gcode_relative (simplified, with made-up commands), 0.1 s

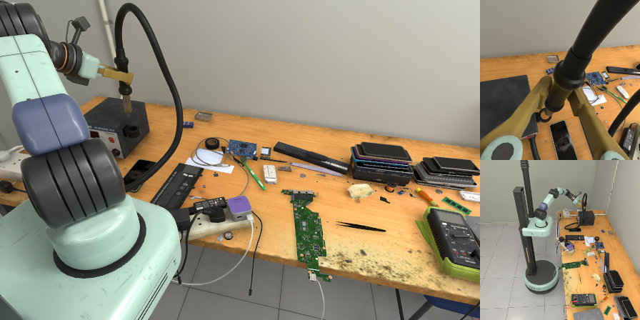R 451 261 263, 82 -27 -51, -33 -94 -3, 25. Camera -101 -249 539, 75 25 -61, 34 -94 4

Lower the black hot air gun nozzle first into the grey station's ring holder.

G91 G1 X1.0 Y1.4 Z-5.1 A-1.0 B-1.0 C-0.2 S0.0
